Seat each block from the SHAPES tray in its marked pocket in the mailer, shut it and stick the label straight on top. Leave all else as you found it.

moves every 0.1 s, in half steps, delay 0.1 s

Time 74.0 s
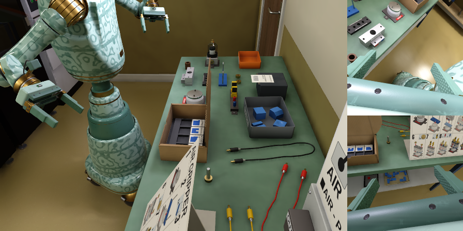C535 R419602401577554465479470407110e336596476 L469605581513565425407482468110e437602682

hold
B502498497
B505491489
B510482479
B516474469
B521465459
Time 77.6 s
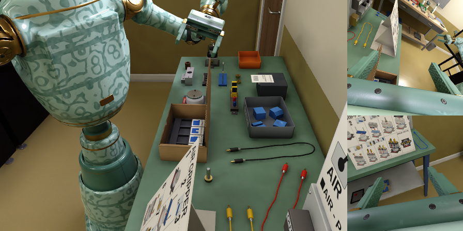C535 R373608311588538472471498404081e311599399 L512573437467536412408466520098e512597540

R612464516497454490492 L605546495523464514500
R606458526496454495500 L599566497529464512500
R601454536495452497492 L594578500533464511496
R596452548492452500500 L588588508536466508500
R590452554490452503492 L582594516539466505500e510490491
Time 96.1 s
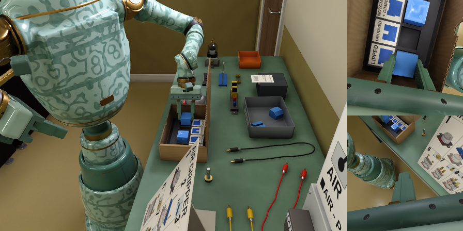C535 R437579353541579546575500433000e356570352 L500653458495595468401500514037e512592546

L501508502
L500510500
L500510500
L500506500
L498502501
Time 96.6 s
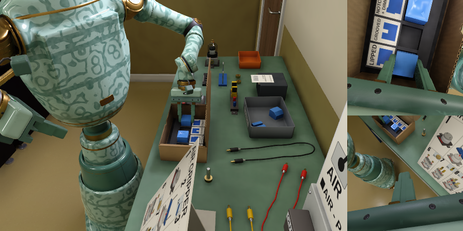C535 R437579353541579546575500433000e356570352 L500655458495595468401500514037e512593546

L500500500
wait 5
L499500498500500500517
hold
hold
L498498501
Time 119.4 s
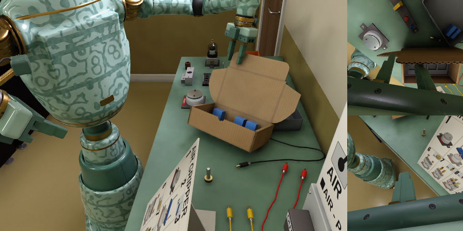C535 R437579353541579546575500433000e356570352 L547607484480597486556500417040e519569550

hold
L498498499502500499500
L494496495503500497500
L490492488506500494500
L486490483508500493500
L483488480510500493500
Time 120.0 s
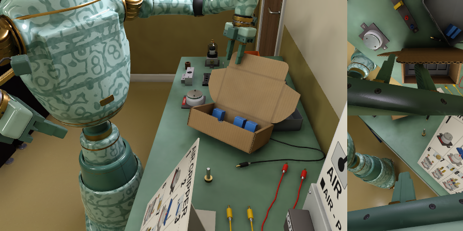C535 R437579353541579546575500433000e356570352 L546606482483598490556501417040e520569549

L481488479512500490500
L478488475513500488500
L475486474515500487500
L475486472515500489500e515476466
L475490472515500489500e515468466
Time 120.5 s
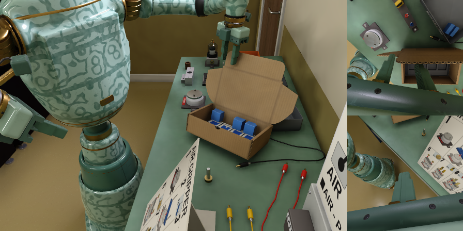C535 R437579353541579546575500433000e356570352 L540603476493600502556505417040e523568542

L477492472513500488500e514472462
L478492475512500490500e512476463
L481494479510500493500e509480468
L482496483510500491500e507484469
L485496484508500491500e506486471
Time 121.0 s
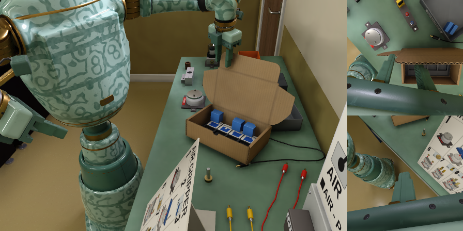C535 R437579353541579546575500433000e356570352 L535601469502599513557510418040e526561532

L485496486506500494500e504486474
L488498487507500496500e504486478
L490498488505500496500e503486482
L490498488505500496500e503486476
L485498484505500494500e502488474
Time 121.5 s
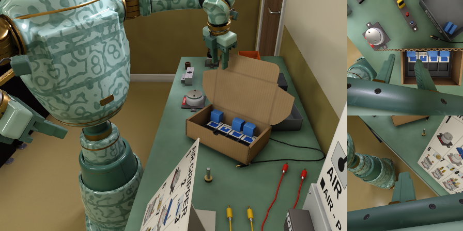C535 R437579353541579546575500433000e356570352 L532600465507598519558512419040e527557526

L462500472498494499500e502496472
L438504456489486504500e502504472
L423510446481480508500e501518468
L417516442478478509500
L422538444478480509500
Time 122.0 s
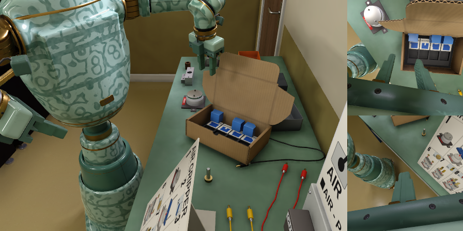C535 R437579353541579546575500433000e356570352 L518602454504599512566507425040e528557518

L433562454482482510497
L452582467486486509500
L470590478487488506500
L479584486489492504500
L484570490492494502500
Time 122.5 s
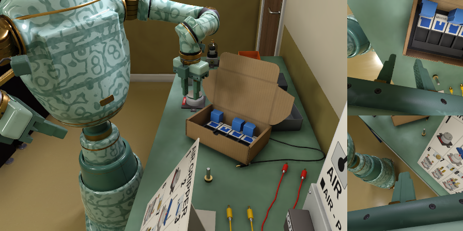C535 R437579353541579546575500433000e356570352 L504621444497600499576502435037e525575513

L490540495
L495514497498498501500
hold
hold
L509522508494500502497
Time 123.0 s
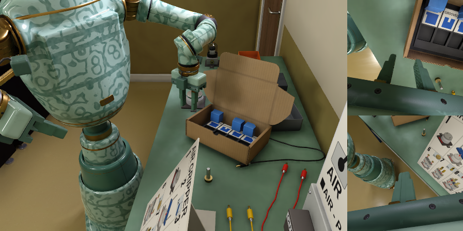C535 R437579353541579546575500433000e356570352 L503628443496600497577501436037e523582514

L517546514493502504496
L515554514494502506500
L508548506495500504500
L502540501
L498534499500500500497
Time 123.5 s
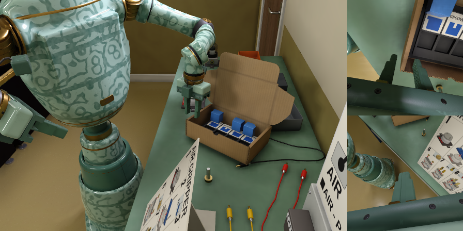C535 R437579353541579546575500433000e356570352 L506640445493599492577500436033e521587520

L498530499
L498526499
L498516499
hold
hold
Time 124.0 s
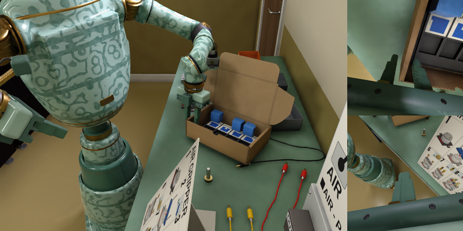C535 R437579353541579546575500433000e356570352 L505646445493599492577500436030e519591520

L501498502500500500470
hold
hold
hold
hold
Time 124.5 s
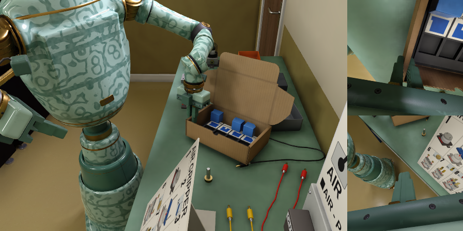C535 R437579353541579546575500433000e356570352 L505646445493599492577500436008e519591520

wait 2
L500490500
L498482501
L496478507499506498500
L495478516499512496500
L493484525499518496500
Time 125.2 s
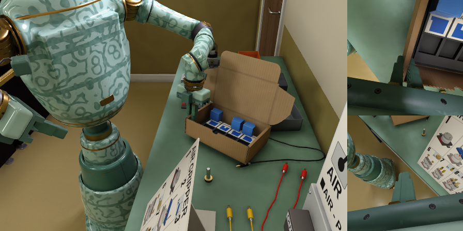C535 R437579353541579546575500433000e356570352 L505644445492599492576501435008e520590521

L490492530501520496500
L489498531501522496500
L489498531501524496500
L489500533501524496500
L489500531499522496500
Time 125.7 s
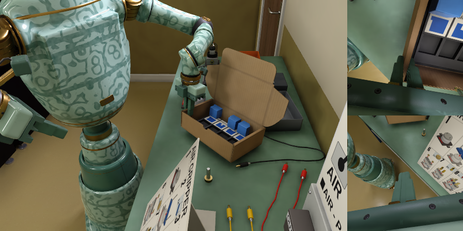C535 R437579353541579546575500433000e356570352 L502642453491599494561501421008e521587526

L489500531499522496500
L490500530500522494500
L492500530500522494500
L492500528500522494500
L494500527498522494500
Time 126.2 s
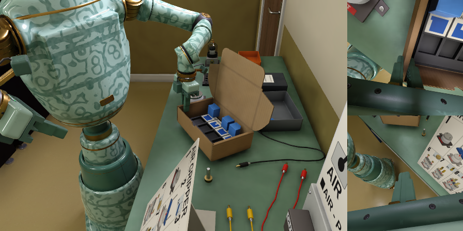C535 R437579353541579546575500433000e356570352 L499643461492600497543500410008e521584532

L494500527498522494500
L494502527501522496500
L495502525501522496500
L494502523498522494500
L494502523498522494500
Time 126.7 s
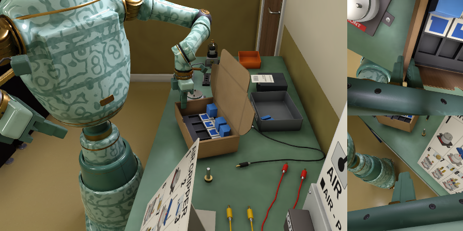C535 R437579353541579546575500433000e356570352 L497644468494600499522501403008e520582537

L494502523498522494500
L496502522498522494500
L496504522498524494500
L498502520496524495500
L498502520496522495500
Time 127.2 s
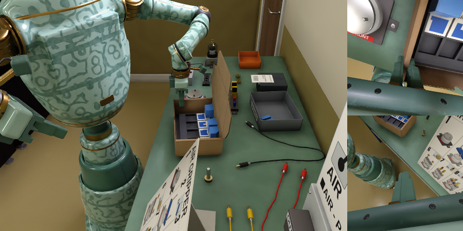C535 R437579353541579546575500433000e356570352 L496645474497600500500500400008e520580541

L497502518499520496500
L499502509499512496500
hold
L500496500496500499500
L500496500
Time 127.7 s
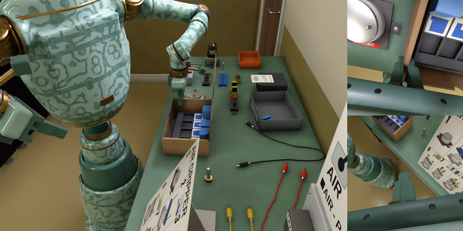C535 R437579353541579546575500433000e356570352 L496647477499600501486501401008e519579544

hold
hold
L500502500
L500506500497500497500
L498508501
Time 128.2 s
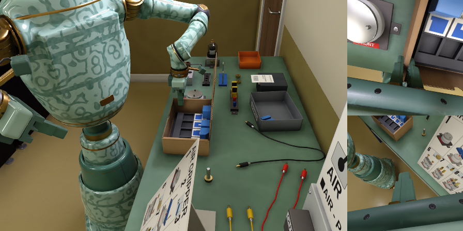C535 R437579353541579546575500433000e356570352 L496647477498600501486500401008e519579544

L498506499
L499506498495500497500
L500506500497500497500
L500504500
L500506500501500498518
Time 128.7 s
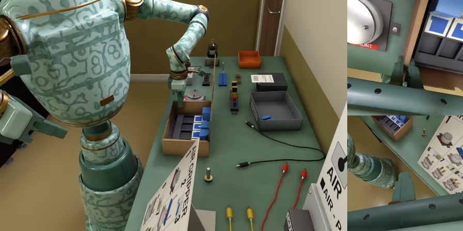C535 R437579353541579546575500433000e356570352 L495649477499600500486500401008e519580544

hold
hold
hold
hold
hold
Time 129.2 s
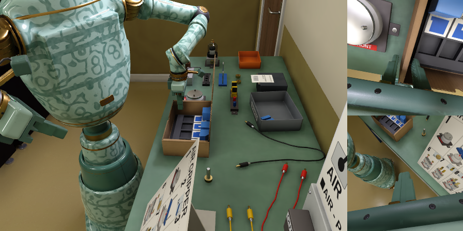C535 R437579353541579546575500433000e356570352 L496650477500600500486500401026e519580543

L499494502
L498474501
L498454501500502500500
L499450498498514499500
L501460496496526495503
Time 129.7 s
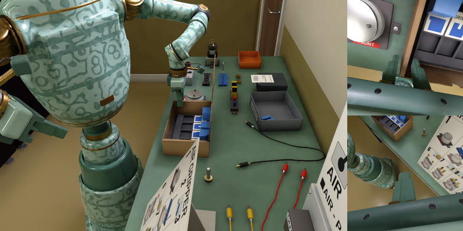C535 R437579353541579546575500433000e356570352 L495645477501600500486500401026e519578544

L502474493496532493500
L501484491496534493504
L503488491496536493500
L503490491496536493500
L504492493496536493500
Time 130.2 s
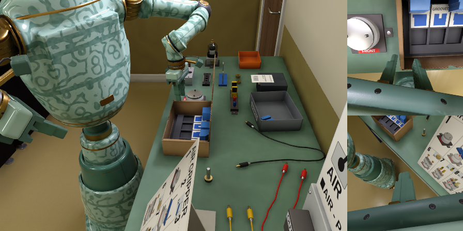C535 R437579353541579546575500433000e356570352 L496638475505600495458498409030e521575544

L503492491496536493503
L505494490494534494500
L505496490494534494500
L505496490496534493500
L507496489496536493503
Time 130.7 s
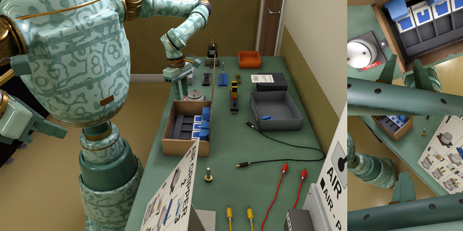C535 R437579353541579546575500433000e356570352 L497636473509599488431498428033e521573544

L509498487494536494500
L509500487494534494500
L510500486496534493500
L512502486496534493503
L512504486494536494500
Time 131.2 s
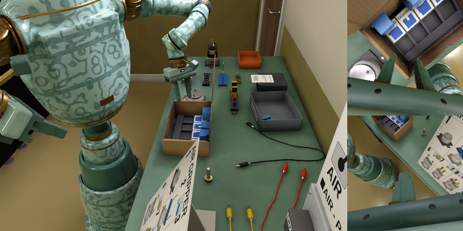C535 R437579353541579546575500433000e356570352 L500636469510598481411501454036e521572545

L514504485494536494500
L516506485496534493500e502490499
L516508483496534493504
L516508483494536494500
L514508483494536494500
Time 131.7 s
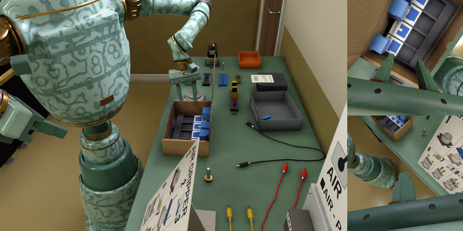C535 R437579353541579546575500433000e356570352 L504638465509596474401505485043e521570546

L516508485494534494500
L514508485496532493500
L510504491497520497500
hold
hold
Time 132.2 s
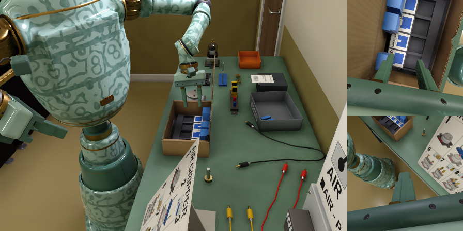C535 R437579353541579546575500433000e356570352 L507640461505595468402510514043e521570546

hold
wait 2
L503502503
L504506505
L504506507
L506506506499500498500
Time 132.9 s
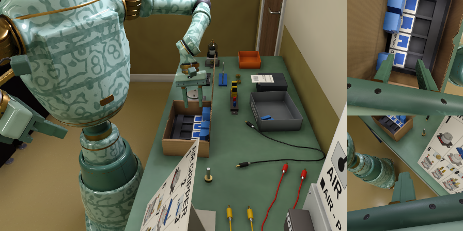C535 R437579353541579546575500433000e356570352 L508641461505595468401510514043e521570547

L506506505
L506506505
L506506506
L506508506
L504508505
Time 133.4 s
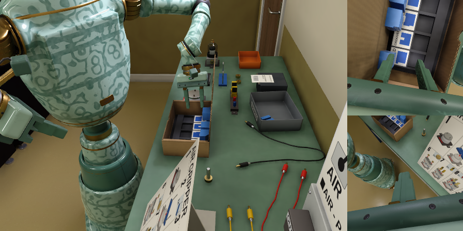C535 R437579353541579546575500433000e356570352 L510642463506594468402511514043e520570548

L503508503
L501508502
L500510500
L500510500
L500508500
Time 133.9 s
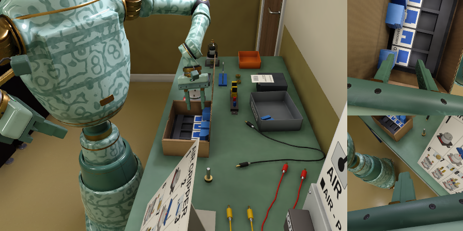C535 R437579353541579546575500433000e356570352 L510645463506594468402511514043e520571548

L500506500
hold
L498504501
hold
L500498500
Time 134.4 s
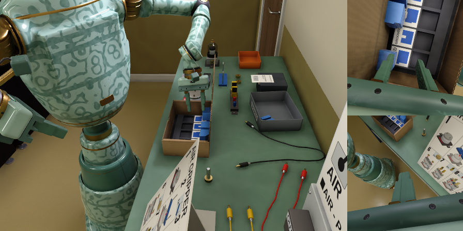C535 R437579353541579546575500433000e356570352 L511646463506594468402511514043e520572548

hold
hold
L499500502
hold
hold
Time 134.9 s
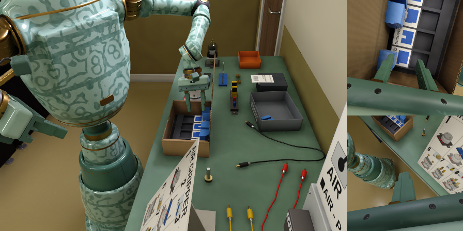C535 R437579353541579546575500433000e356570352 L511646463506594468402511514043e520571548

hold
L498502501
hold
L494502502500498500500
L490504501
L488504502
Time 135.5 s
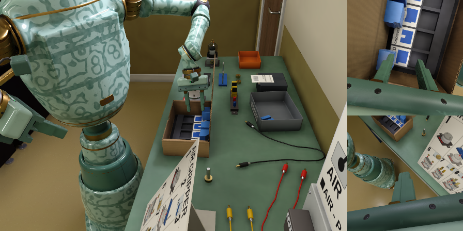C535 R437579353541579546575500433000e356570352 L510647463507594467402511513043e519572548

L488502502
L488504502
L488504502
L486506502
L488506502
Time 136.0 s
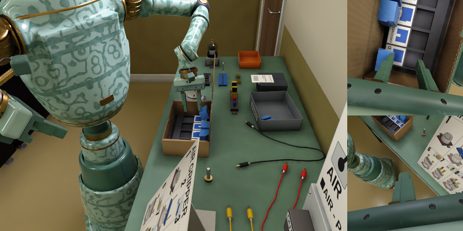C535 R437579353541579546575500433000e356570352 L507647464507594467402512513043e519572548

L488506502
L490508501
L490508501
L490506503
L489504504
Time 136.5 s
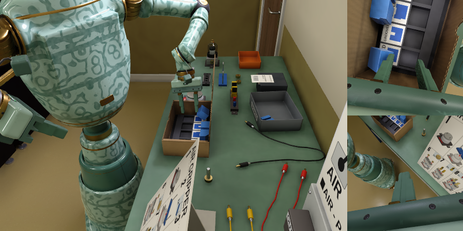C535 R437579353541579546575500433000e356570352 L504648464506594468401511513043e519574548

L488502502
L490502501
L490502501
L488502502
L486500502
